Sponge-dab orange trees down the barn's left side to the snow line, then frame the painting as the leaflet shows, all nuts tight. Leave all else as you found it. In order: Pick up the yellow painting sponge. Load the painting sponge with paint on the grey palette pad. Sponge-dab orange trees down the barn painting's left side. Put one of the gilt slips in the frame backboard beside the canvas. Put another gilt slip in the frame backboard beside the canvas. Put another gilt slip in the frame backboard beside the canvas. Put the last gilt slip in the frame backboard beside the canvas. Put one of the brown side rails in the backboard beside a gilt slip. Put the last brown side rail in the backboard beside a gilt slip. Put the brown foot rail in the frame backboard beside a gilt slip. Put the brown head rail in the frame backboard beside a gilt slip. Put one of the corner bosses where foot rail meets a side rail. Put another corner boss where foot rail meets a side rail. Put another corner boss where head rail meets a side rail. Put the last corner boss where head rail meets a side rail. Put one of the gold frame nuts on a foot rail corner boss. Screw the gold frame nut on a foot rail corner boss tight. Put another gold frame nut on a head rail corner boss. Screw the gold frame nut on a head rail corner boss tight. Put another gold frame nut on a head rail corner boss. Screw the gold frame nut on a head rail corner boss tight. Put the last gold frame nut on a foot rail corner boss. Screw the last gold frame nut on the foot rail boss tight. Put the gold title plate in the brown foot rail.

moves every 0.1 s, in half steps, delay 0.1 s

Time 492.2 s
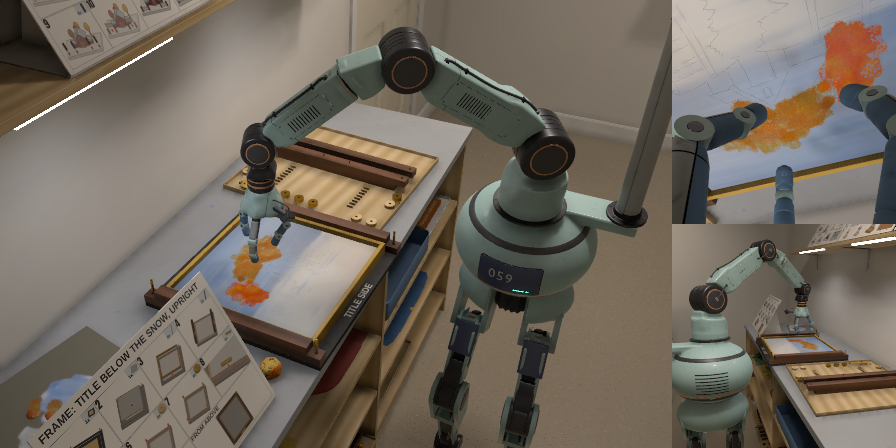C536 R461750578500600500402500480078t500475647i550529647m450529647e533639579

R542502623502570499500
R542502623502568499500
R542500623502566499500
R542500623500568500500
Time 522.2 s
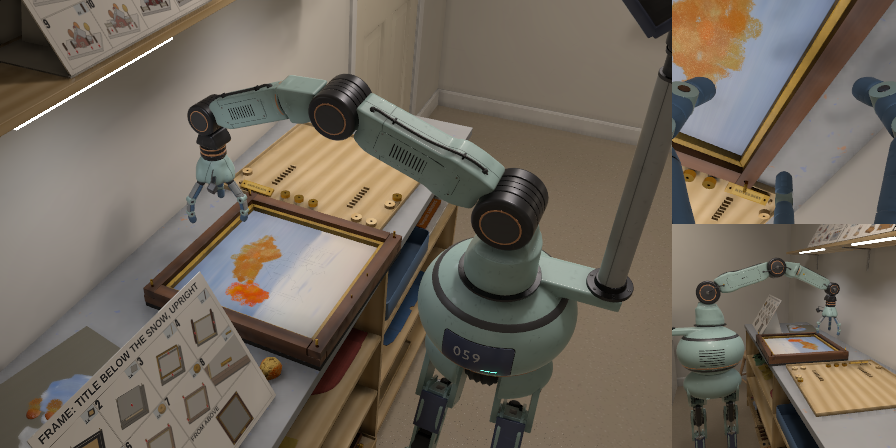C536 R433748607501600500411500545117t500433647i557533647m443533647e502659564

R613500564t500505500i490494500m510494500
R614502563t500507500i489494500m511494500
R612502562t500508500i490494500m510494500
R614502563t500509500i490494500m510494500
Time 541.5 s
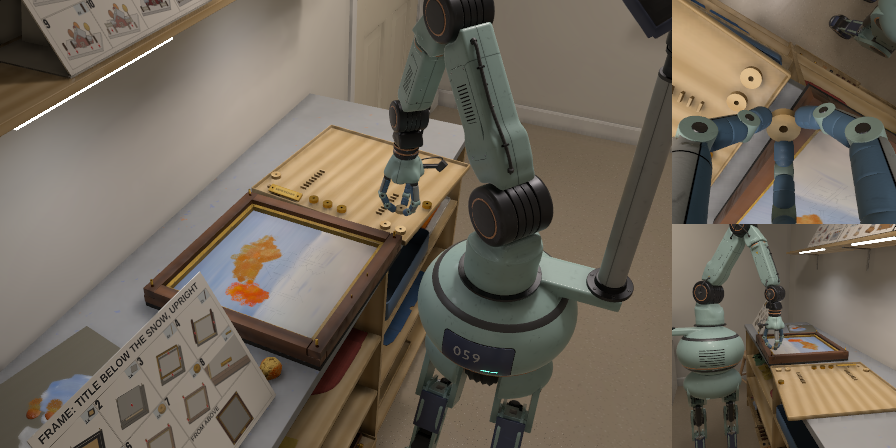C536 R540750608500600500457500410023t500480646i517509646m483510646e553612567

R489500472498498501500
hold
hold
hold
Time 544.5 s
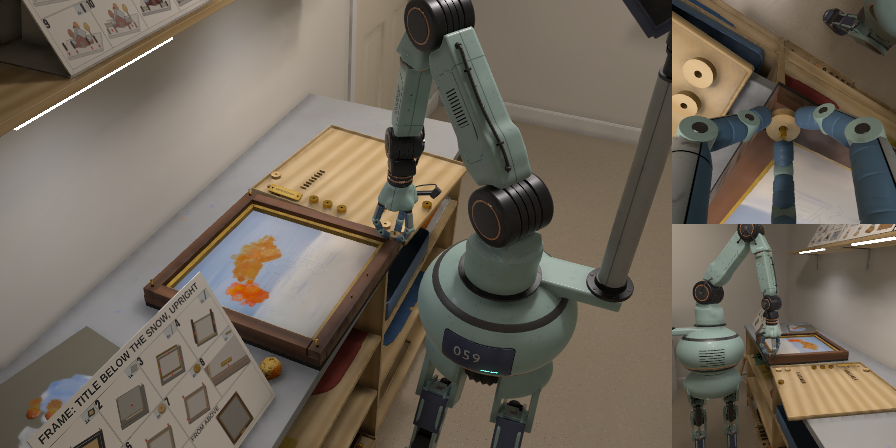C536 R537762601499600499458499409023t500480646i517509646m483509646e546618573

hold
Rt500504499i495497498m506497498
Rt500501500i499500500m501500500
Rt500498500i502501500m498501500
Rt500496500i503502500m497502500
Rt500496500i503502500m497502500
hold
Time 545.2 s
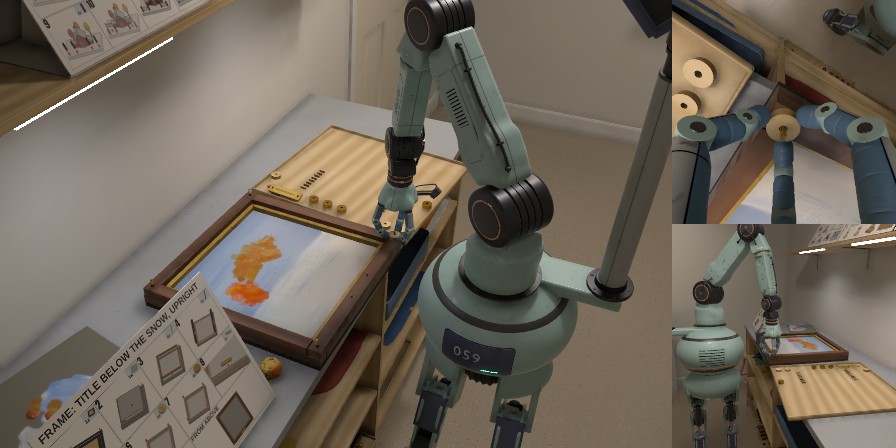C536 R537762601499600499458499409027t500478646i519510646m481510646e546618573

Rm497501500
Rm498501500
Rm498501500
Rm499501500
R500492500
R501472502
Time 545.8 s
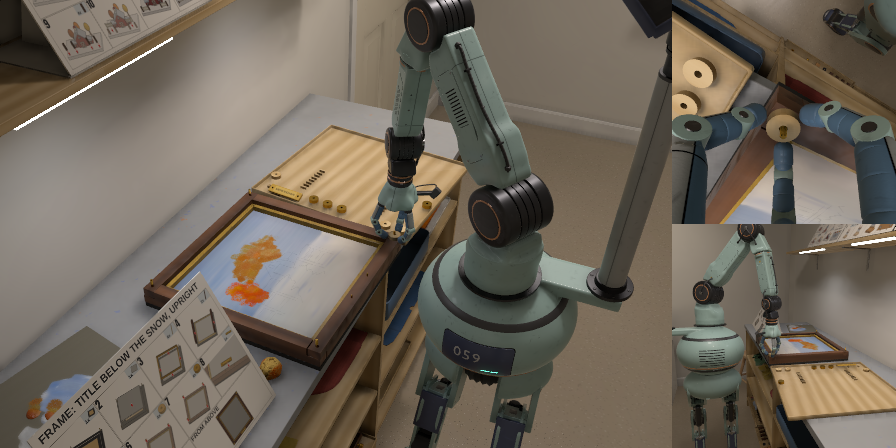C536 R537762601499600499458499409033t500475646i521512646m478512646e546618573

R504456511500502500500i501501500
R508448535500504500500t500499500i502501500
R513454561499508498500
R517478582499512498500i501501500
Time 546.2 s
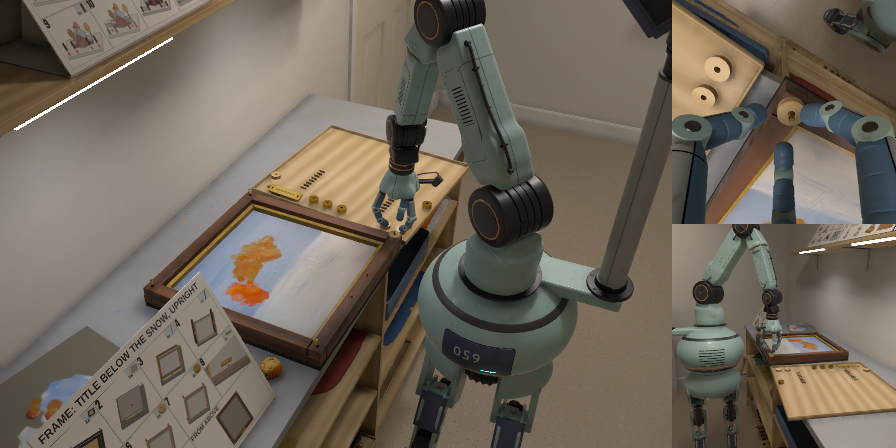C536 R537754604498600499457499410034t500475646i521512646m478512646e551613568

R517496582499510498500m499501500
R512502564501508497500
R508500539502506499500
R504500516
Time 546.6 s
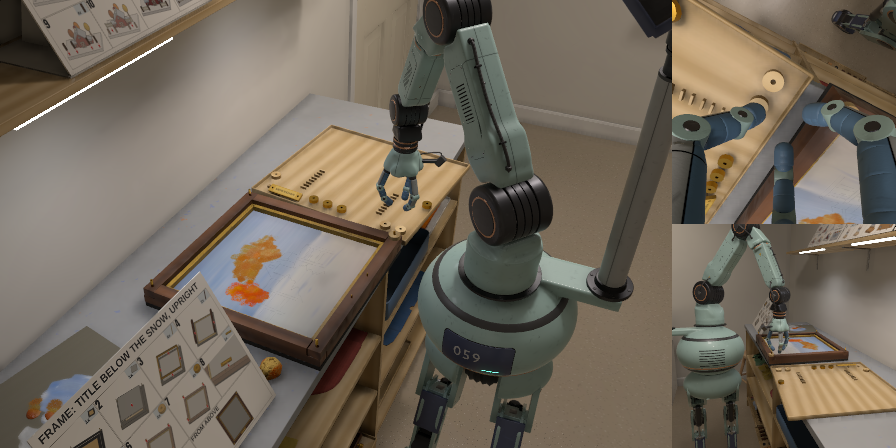C536 R541751621500600499450499413036t500474646i522513646m477513646e554616575

hold
hold
hold
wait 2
R499500498
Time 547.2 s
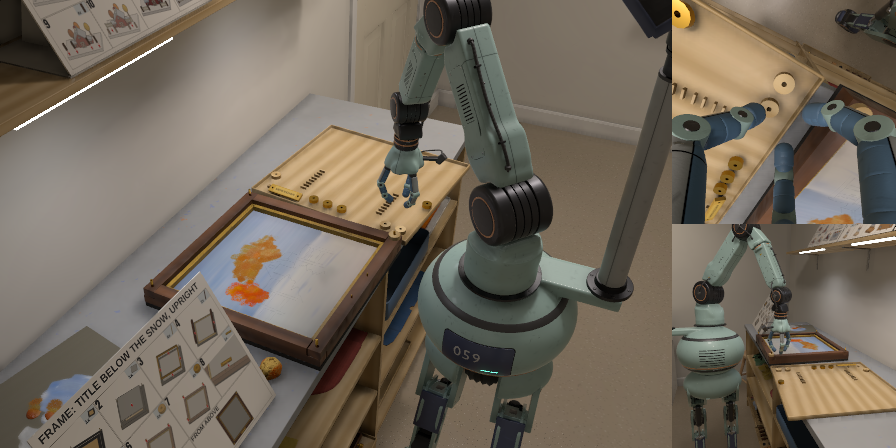C536 R541751623500600499449499414036t500474646i522513646m477513646e555617576

hold
hold
hold
R500520500
R500544500500498500500
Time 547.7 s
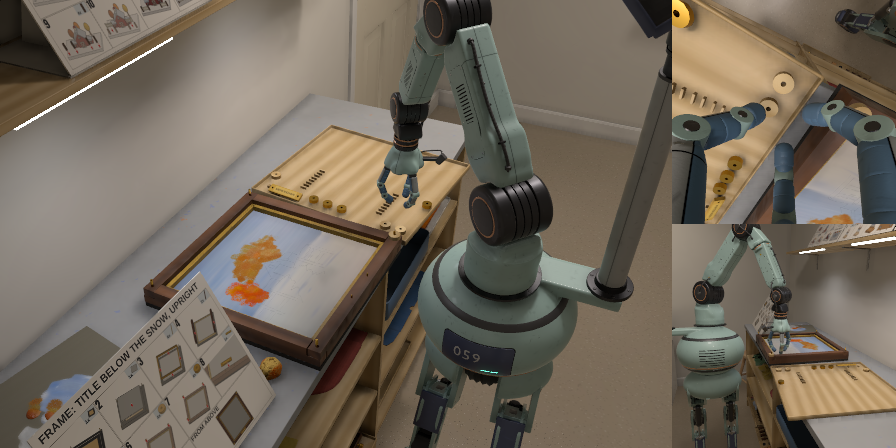C536 R541751622500600499449499414036t500474646i522513646m477513646e555617576

R498566501502498499500
R498578501502498499500
R499572498
R500556500
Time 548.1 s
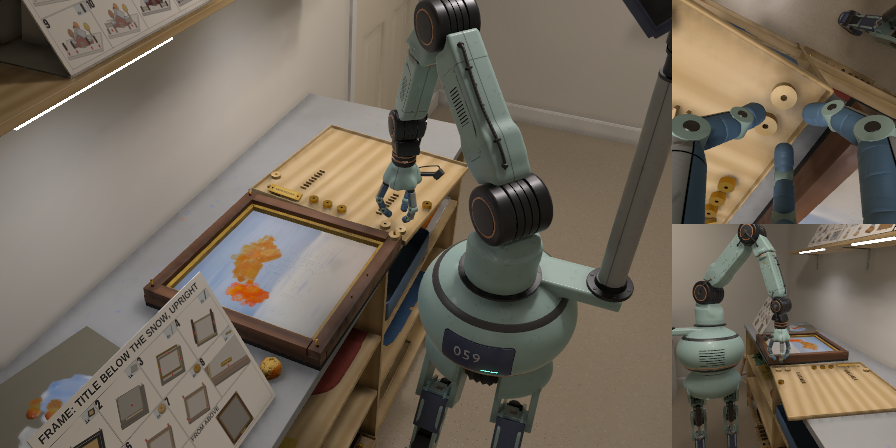C536 R541764622500600499450500413036t500474646i522513646m477513646e551624584

R500538500
R500524500
R500512500
R500504500
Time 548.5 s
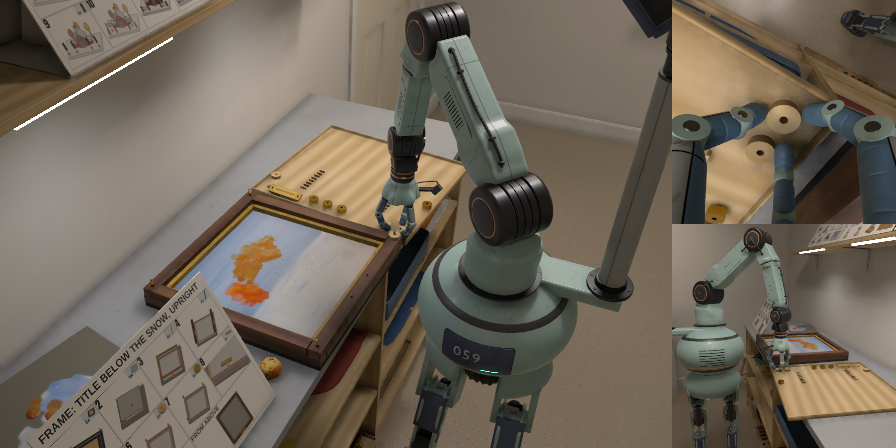C536 R541774622500600500450500413036t500474646i522513646m477513646e548631590

hold
Rm500500501
Rt500504500i497498500m503498500
R500500500
Rt500505500i497498500m504498500
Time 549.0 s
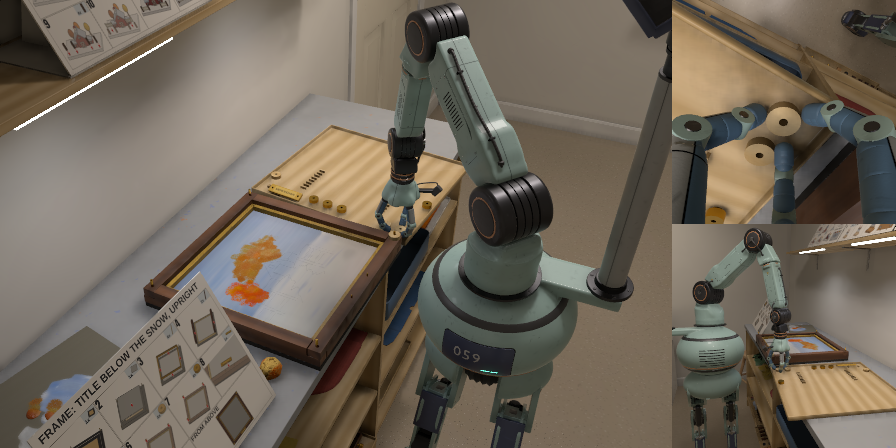C536 R541774622500600500450500413033t500476646i521512646m478513646e548631590

Rt500504500i497498500m504498500
Rt500504500i497498500
Ri496498500m504498500
R500500500t500502499i497498499m503498499
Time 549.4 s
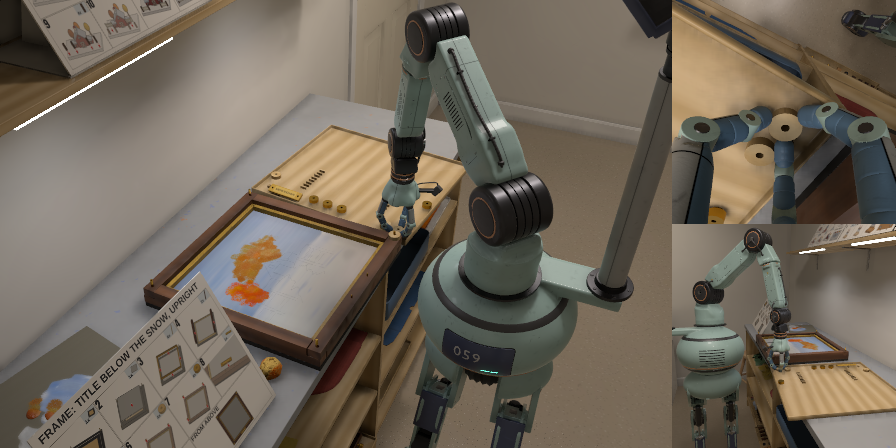C536 R541774622500600500450500413025t500481647i518511647m482511647e548631590

Rt500505497i493496496m507496496
Rt500508496i490494494m510494494
hold
Ri490495496m509495496
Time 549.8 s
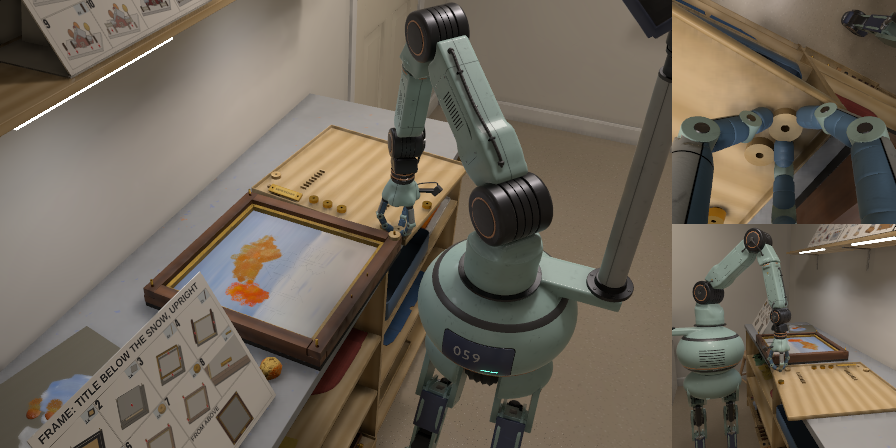C536 R541774622500600500450500413023t500481646i518510646m483510645e548631590

hold
hold
R500474500
R499444498
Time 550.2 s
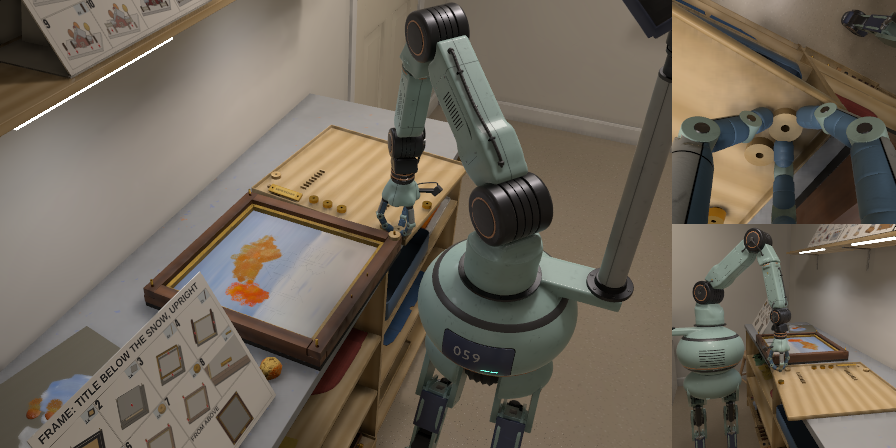C536 R541772622500600500450500413023t500481646i518510646m483510646e549629589

R497412495
R494390485
R485386465
R474390441
